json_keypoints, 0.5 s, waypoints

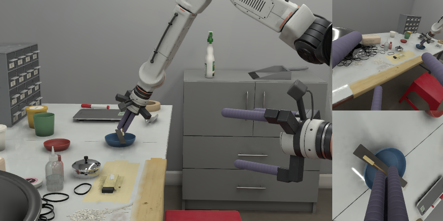R 501 -756 73, 32 -41 -86, 92 -9 38, 8. L 574 106 298, 42 -90 -7, -84 -42 34, 116. Camera 1077 820 544, -42 -88 -24, -90 43 0
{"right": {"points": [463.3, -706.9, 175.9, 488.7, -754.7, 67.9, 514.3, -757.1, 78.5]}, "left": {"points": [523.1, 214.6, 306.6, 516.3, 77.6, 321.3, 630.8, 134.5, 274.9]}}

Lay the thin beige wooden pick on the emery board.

{"right": {"points": [464.5, -708.2, 154.5, 493.6, -755.9, 47.8, 512.5, -757.5, 55.6]}, "left": {"points": [523.2, 214.5, 306.5, 516.5, 77.5, 321.2, 631.0, 134.4, 274.9]}}
